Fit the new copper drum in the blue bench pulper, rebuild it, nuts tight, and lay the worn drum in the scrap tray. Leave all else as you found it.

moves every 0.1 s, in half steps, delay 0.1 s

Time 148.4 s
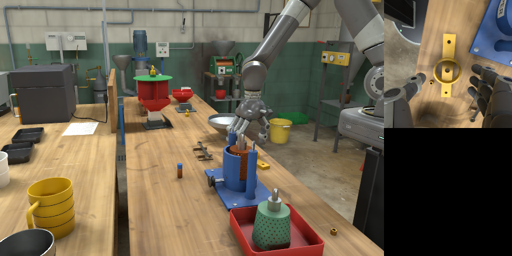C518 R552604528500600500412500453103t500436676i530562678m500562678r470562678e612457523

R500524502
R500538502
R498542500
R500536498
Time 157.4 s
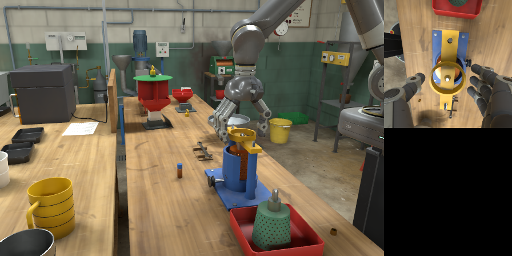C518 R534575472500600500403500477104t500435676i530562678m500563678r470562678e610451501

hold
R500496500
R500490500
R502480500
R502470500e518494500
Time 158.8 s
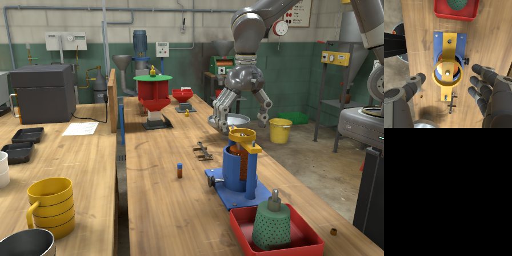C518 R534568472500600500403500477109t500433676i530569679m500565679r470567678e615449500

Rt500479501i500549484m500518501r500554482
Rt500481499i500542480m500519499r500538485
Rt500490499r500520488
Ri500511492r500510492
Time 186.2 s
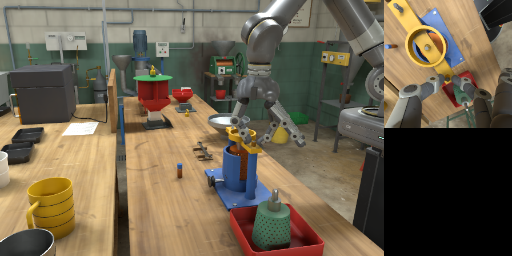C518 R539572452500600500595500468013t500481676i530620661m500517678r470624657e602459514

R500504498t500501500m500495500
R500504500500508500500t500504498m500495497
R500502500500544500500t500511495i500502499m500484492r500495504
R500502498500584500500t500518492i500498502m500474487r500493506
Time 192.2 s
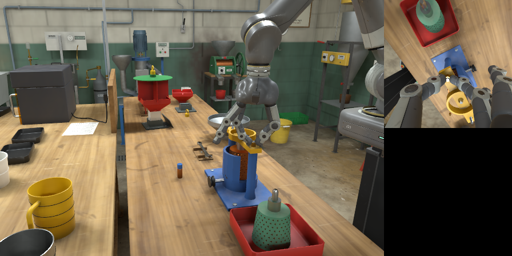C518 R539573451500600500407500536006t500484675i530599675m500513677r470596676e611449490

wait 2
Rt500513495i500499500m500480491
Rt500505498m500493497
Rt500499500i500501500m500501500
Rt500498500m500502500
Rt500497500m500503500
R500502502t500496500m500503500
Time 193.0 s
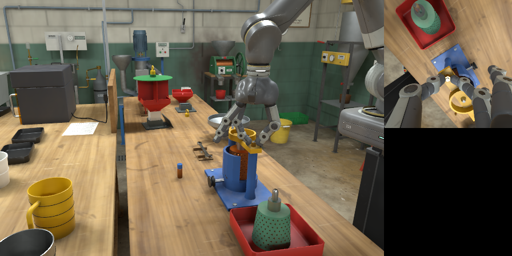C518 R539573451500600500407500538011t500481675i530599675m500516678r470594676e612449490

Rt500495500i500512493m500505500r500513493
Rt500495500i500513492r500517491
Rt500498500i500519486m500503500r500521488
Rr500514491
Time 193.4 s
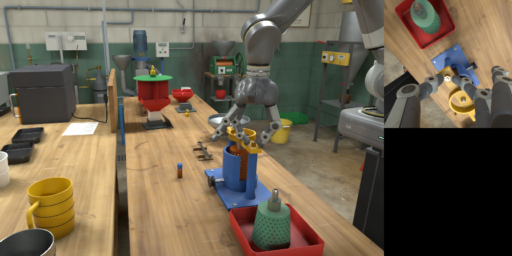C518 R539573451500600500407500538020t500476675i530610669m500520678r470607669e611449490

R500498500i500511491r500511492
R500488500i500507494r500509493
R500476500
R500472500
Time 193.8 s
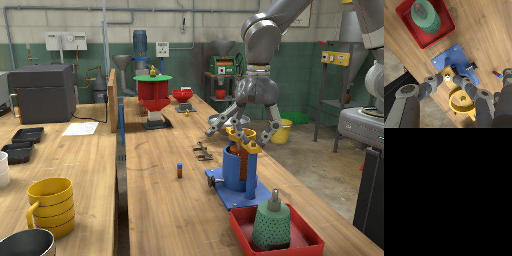C518 R539572451500600500407500538021t500476675i530623658m500521678r470623659e613448490

R502474500r500501499
R500486500
R500496498
hold
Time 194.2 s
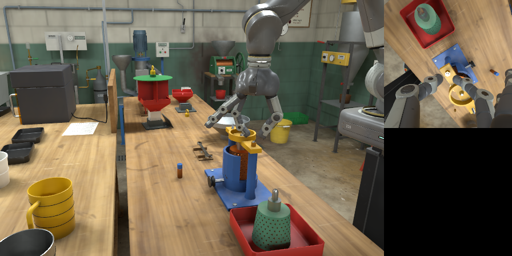C518 R539567451500600500407500538021t500476675i530624657m500521678r470624657e615448489

hold
R502490504500498500500t500499500m500502500
R503482512500496500500
R505484530500492500500m500501500
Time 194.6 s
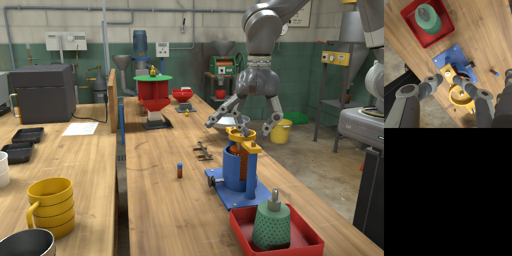C518 R539566452500600500407500537023t500476675i530624657m500522678r470625657e617447489

R510492551500484500500
R514498575500476500500
R518498593500472500500
R519498600500468500500
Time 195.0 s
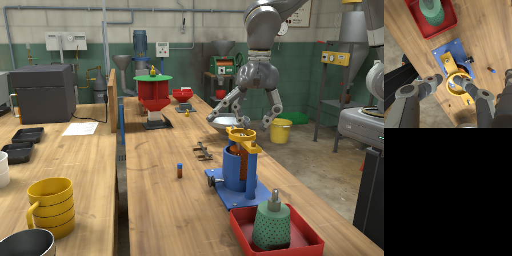C518 R541564462500600500403500526024t500475675i530624657m500523678r470625657e622445490

R522500604500468500500
R522502604502468500500
R519500602502466500500
R520500604502466498500
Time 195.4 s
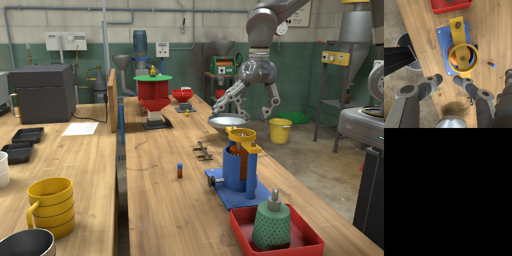C518 R545564485499600499400499501024t500475675i530624657m500523678r470625657e630443492

R520500604500466500500
R522500604500468500500
R522500604502468500500
R521500602502466500500e503502526
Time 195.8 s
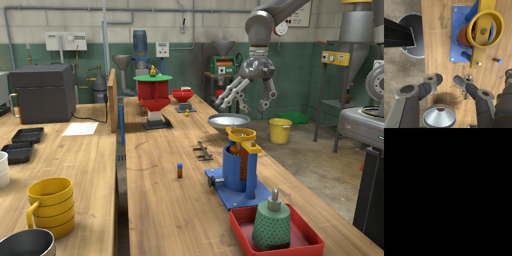C518 R551564511499600499404499473024t500475675i530624657m500523678r470625657e633443495

R519502602502466500500
R520508604502468500500
R519518597502470500500
R517540577502474500500
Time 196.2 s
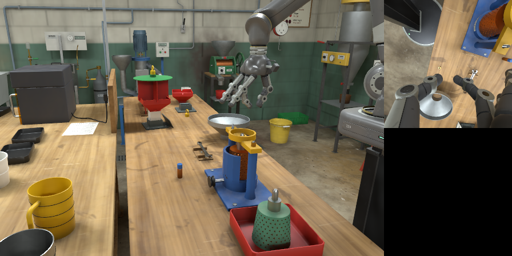C518 R554565531499600499412499452024t500475675i530624657m500523678r470625657e633444500

R513562559502482500500
R506584536502490500500
R502598516502494500500
R500604502
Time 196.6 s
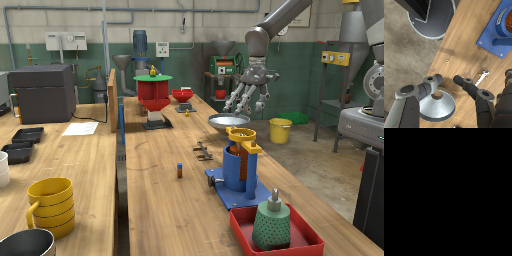C518 R557581545500600499421499439024t500475675i530624657m500523678r470625657e624449515

R500604498e454536555
R500596498
R500582498
R500556496
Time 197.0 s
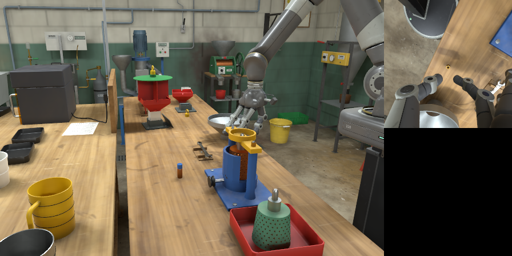C518 R557603545500600499421500439024t500475675i530624657m500523678r470625657e614457526

R500534496
R500514498
R500504498
hold
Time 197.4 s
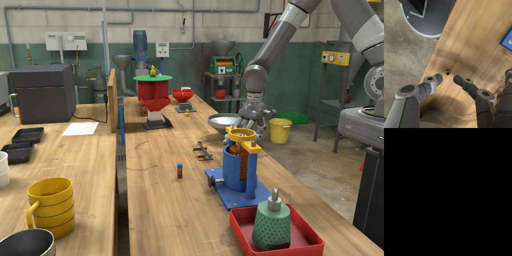C518 R557609545500600500421500439024t500475675i530624657m500523678r470625657e611459527

hold
hold
R500508500
R500516498
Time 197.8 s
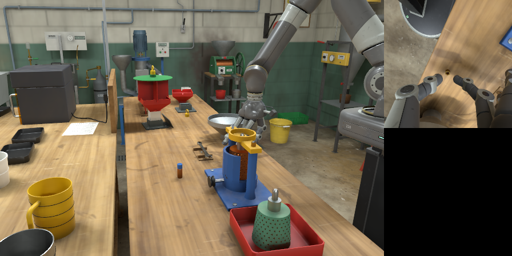C518 R557610545500600500421500439024t500475675i530624657m500523678r470625657e611459527

R500526498
R500530500
R500528500
R498518500
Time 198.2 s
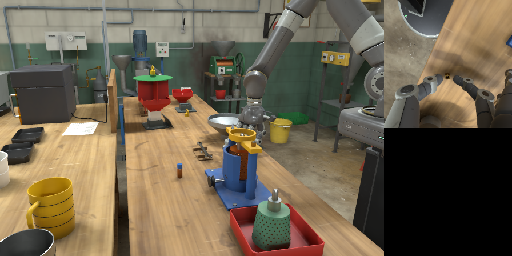C518 R557616544500600500421500439024t500475675i530624657m500523678r470625657e607463529

R500510500
hold
hold
Rt500503500m500496500
hold
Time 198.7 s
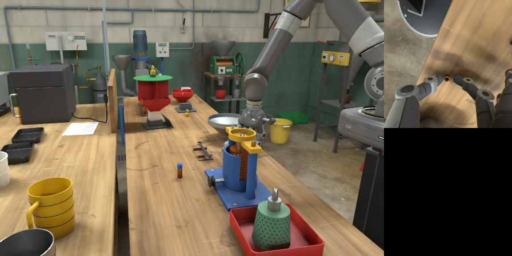C518 R557617544500600500421500439023t500476675i530624657m500522678r470625657e606463530

Rt500504500m500495500
Rt500504500m500495500
Rm500495500
Rt500504500m500495500
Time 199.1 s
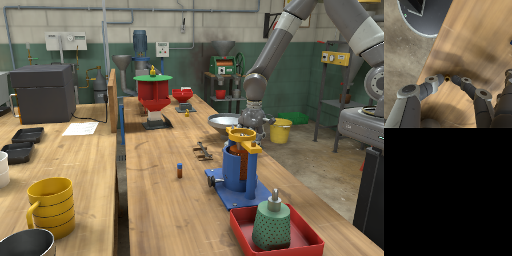C518 R557617545500600500421500439014t500479675i530624657m500517678r470625657e606463530

Rm500495500
Rt500499500m500499499
Rt500503499i500498502m500493497r500497502
Rt500508497i500493506m500487494r500493506
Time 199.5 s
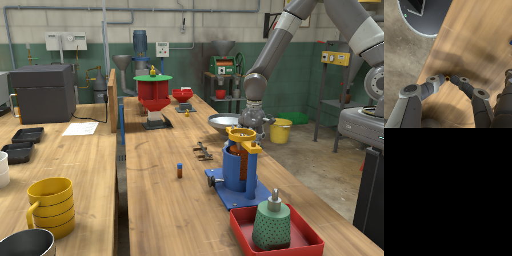C518 R557617544500600500421500439010t500481676i530624657m500514678r470625657e606463530

Rt500510496i500493506m500483493r500493506
Rt500510496i500492506m500485494r500492506
Rt500511496i500492506m500485494r500492506
Ri500492506r500492506
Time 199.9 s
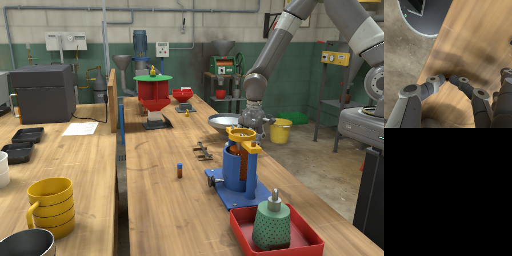C518 R557617545500600500421500439008t500481675i530616664m500512677r470615664e606463530

Ri500492505r500492505
R500498500i500492505r500492505
R500490500i500492505r500492505
R500478500i500492505r500492505
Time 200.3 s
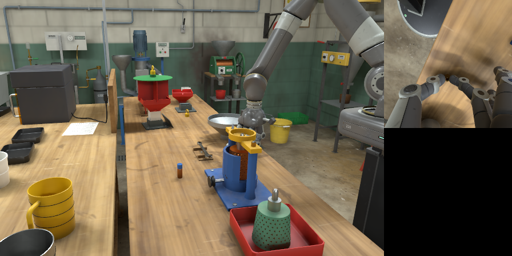C518 R557617544500600500421500439007t500482675i530606670m500513677r470606671e607463529

R502456500i500492504r500493504
R500436500
R500414500
R500398500i500497501
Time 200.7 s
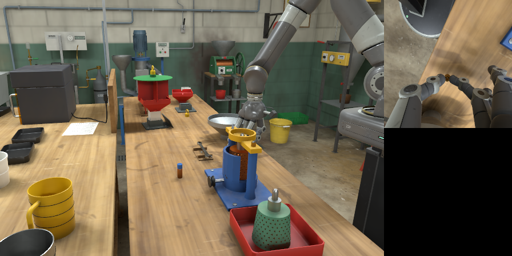C518 R557608545500600500421500439007t500482675i530598675m500513677r470599675e612458526

R500390500
R500390498
R495394489
R487402475498498498500
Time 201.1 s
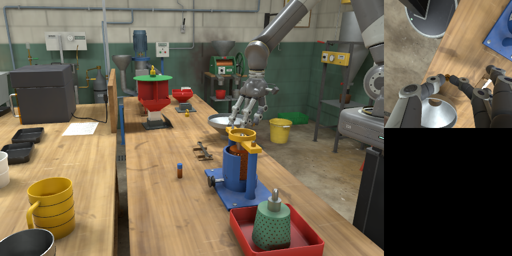C518 R557584544499600500421500439007t500482675i530595676m500513677r470598675e625449514

R473422455
R462446434500496498500
R453470417
R449488407500496500500
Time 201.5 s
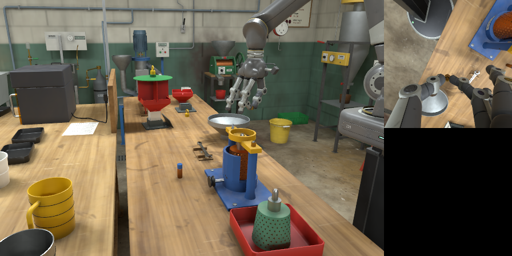C518 R551566533500600500422500437007t500482675i530595676m500513677r470598675e629445503

R447498405498494500500
R447500403498494500500
R447500403500496500500e466510506
R447500405500496500500
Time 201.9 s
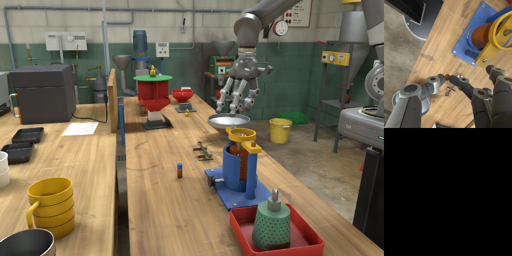C518 R539566511500600500425500434007t500482675i530595676m500513677r470598675e623446503

R455500417498496500500
R464500432498496500500
R477504456
R487506477498498502500
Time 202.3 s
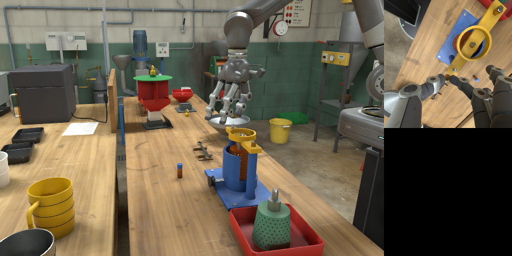C518 R530566494501600500427501432007t500482675i530595676m500513677r470598675e615449503

R495504492
hold
hold
hold
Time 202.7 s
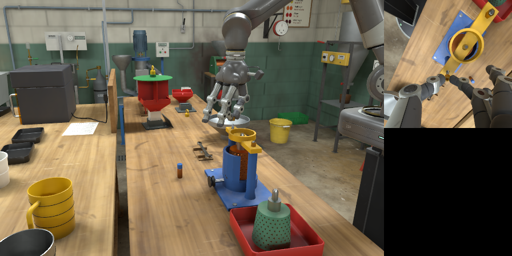C518 R529566493500600500427500432007t500482675i530595676m500513677r470598675e615449503

hold
R500506500
R500510500
R500512500
R500512500
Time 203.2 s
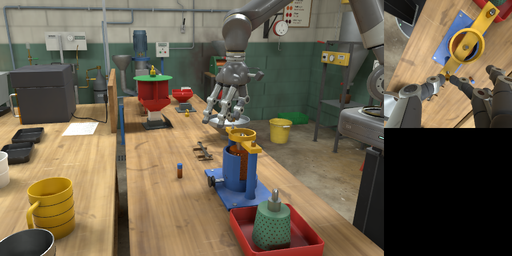C518 R529568493500600499427499432007t500482675i530595676m500513677r470598675e614450503

R500512500
R500510500
hold
hold
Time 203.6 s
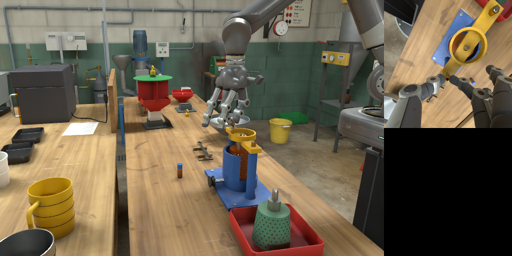C518 R529570493500600499427500432007t500482675i530595676m500513677r470598675e613450504

hold
R500504500
R500510500
R500512500
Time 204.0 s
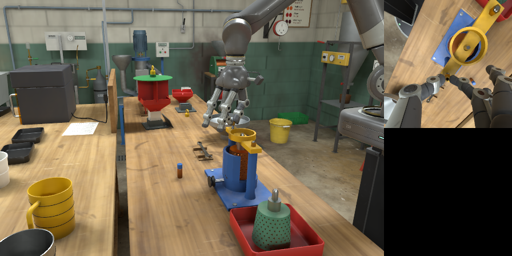C518 R529571493500600499427499432007t500482675i530595676m500513677r470598675e613450504

R500510500
R502506500
R500502500500508500500
R500504502500544500500
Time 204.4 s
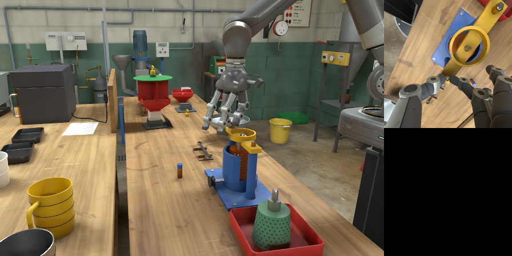C518 R529572492500600500426499432007t500482675i530595676m500513678r470598675e612450504

R500504502500582500500
R500502502500600500500
R500502502500604500500
R500502500500604500500
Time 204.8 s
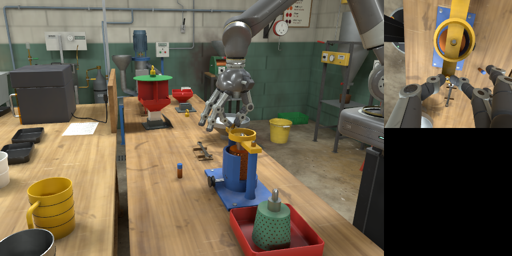C518 R529572493500600500403500477007t500483675i530595676m500513678r470598675e612450501

R500504500500602500500e497500490
R500504502500602500500
R500502502500604500500
R500502500500604500500
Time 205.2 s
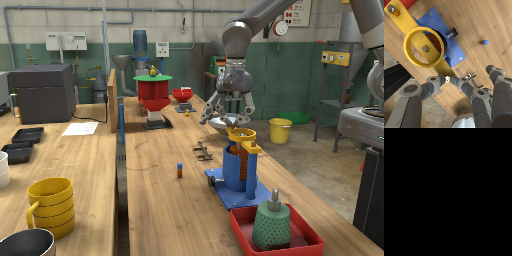C518 R529572493500600500415500552007t500482675i530595676m500513678r470598675e612449498

R500504500500604500500
R500502500500604500500
R500502500500602500500
R500504500500602500500
